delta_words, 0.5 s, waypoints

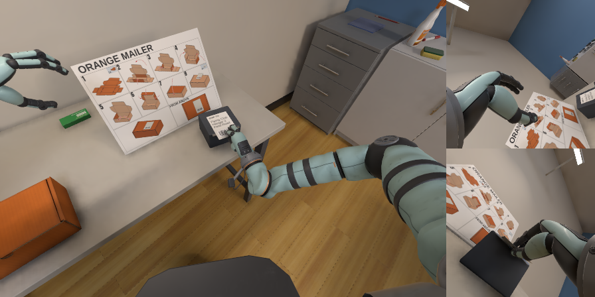R 23 507 440, -36 47 81, -20 -88 42, 0, tips 13 32 105, 18 45 106, 3 45 106. L -313 240 321, 42 71 57, -42 71 -57, 54, tips 12 -5 104, 18 -72 106, 4 -72 105. Base. Head -8 49. Camera 586, 1 80 60, 100 -1 0

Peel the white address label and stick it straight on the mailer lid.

R left 1 down 1 away 1 tipaway 0 close 1t502516493i499488494m500492496 L right 0 close 1t500500500i500499500m500500500 B500500500
